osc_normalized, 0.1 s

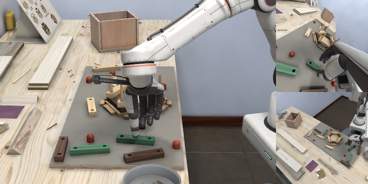R 600 51 68, 0 -2 -100, -29 -96 2, 40, tips 21 36 177, 30 97 178, 5 98 178, -18 98 173, -39 101 155. Base. Camera 829 1246 736, -18 -89 -42, -98 20 -1

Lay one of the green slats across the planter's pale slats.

[-0.005, 0.000, -0.015, 0.000, 0.000, 0.000, 0.40, 0.000, 0.000, 0.000, 0.000, 0.000, 0.000, 0.000, 0.000, 0.000, 0.000, 0.000, 0.000, 0.000, 0.000, 0.000, 0.000, 0.000, 0.000]
